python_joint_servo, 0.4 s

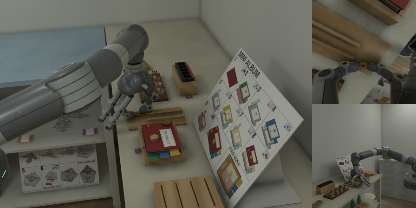R joints -1 66 78 83 -94 98 -164, 524 423 13, 0 0 -100, -84 -55 0, 18, tips 0 -24 158, 30 125 157, 0 17 161, -30 122 159. Torso joints 656. Base. Camera 612 -726 746, -1 86 -52, 100 0 -3
arm.servo_j([-0.017, 1.154, 1.354, 1.445, -1.646, 1.715, -2.863])
arm.gripper.move(0.018)
arm.move_thumb(0.000, -0.024, 0.158)
arm.move_index(0.030, 0.125, 0.157)
arm.move_middle(0.000, 0.017, 0.161)
arm.move_ring(-0.030, 0.122, 0.159)
torso.move(0.656)
base.move(0.000, 0.000, 0.000)

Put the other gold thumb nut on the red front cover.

arm.gripper.move(0.001)
arm.move_thumb(0.000, -0.021, 0.156)
arm.move_index(0.030, 0.116, 0.163)
arm.move_middle(0.000, 0.012, 0.158)
arm.move_ring(-0.030, 0.116, 0.164)
